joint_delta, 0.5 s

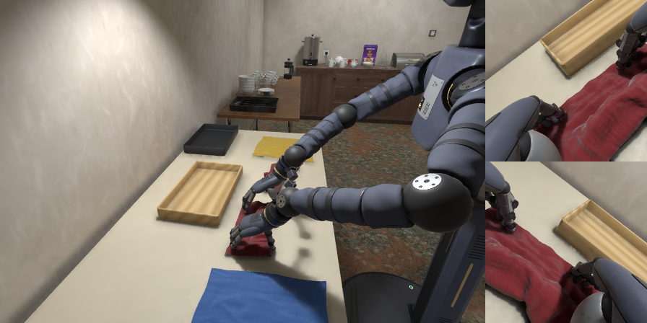R joints 57 -8 -86 56 28 -53 65, 571 174 817, -4 12 -99, 96 27 -1, 96, tips 15 -10 124, 21 104 125, 4 103 126, -13 104 122, -28 101 104. L joints 50 62 -80 91 46 -33 51, 551 336 817, -1 -13 -99, -100 1 1, 93, tips 15 8 124, 21 -100 126, 4 -100 125, -13 -101 121, -28 -101 104. Torso joints 753. Base. Camera 375 970 1409, 29 -85 -44, -95 -32 -1

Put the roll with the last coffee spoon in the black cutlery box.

R506478509440525525464500t500500500i500500500m500502500r500500500l500501500 L514484495468535502466501t500500500i500498500m499498500r500500500l500500501 B500500500
